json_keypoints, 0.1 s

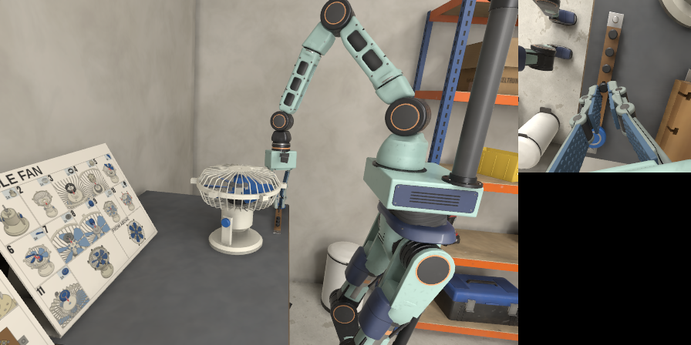R 373 -106 67, -5 9 -99, 90 44 0, 13. Base. Camera 369 941 449, 7 -96 -26, -99 -10 7
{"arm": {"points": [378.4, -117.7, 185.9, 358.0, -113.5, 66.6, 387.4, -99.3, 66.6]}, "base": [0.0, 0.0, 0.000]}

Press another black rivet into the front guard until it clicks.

{"arm": {"points": [373.5, -104.1, 221.0, 359.7, -93.9, 101.8, 379.3, -89.6, 101.6]}, "base": [-0.1, 0.1, 0.000]}
